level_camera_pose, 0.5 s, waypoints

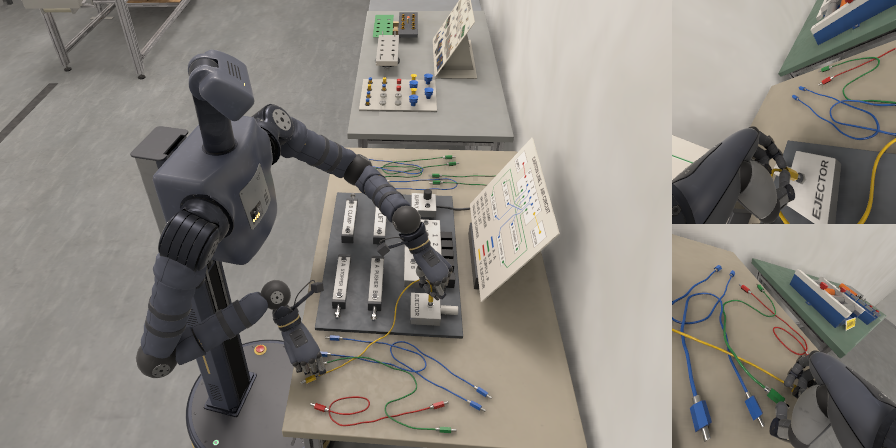R -103 1233 859, 15 99 7, 45 0 -89, 12, tips 17 28 107, 17 66 108, 6 43 74, -10 41 66, -21 39 59. L 208 1164 1022, 7 100 -1, -62 5 78, 0, tips 18 -37 106, 19 -56 108, 6 -45 63, -10 -43 56, -22 -42 51. Base. Camera 1250, -3 66 75, 100 4 0
R474808465515599507545500411012t500500500i500500500m500500500r500500500l500500500 L552791506507600499438505578000t500500500i500500500m500500500r500500500l500500500 B500500500

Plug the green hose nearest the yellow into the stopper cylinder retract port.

R475813465515599508546500411012i500499500m500500499 L552794506t500494497i501506496
